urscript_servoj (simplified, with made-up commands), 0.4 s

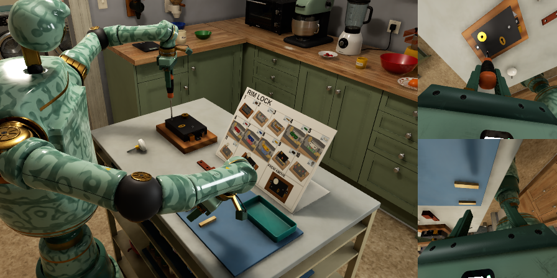R joints 91 30 -105 72 -84 99 -141, 460 -141 99, -47 34 -82, -58 -82 -1, 70. L joints -28 96 42 105 138 -119 45, 376 480 239, 0 -2 -100, -24 -97 2, 28. Torso joints 387. Base. Camera 421 -904 797, 7 85 -52, 100 -8 0
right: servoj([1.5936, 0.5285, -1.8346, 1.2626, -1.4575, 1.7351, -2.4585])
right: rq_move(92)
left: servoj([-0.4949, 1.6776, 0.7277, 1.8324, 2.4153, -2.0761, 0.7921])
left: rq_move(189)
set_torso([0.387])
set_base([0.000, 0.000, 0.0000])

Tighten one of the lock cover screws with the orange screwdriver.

right: servoj([1.5952, 0.5260, -1.8346, 1.2599, -1.4574, 1.7377, -2.4588])
left: servoj([-0.5209, 1.6833, 0.7426, 1.8249, 2.4016, -2.0691, -0.1175])
left: rq_move(255)
set_base([0.000, 0.000, -0.0007])
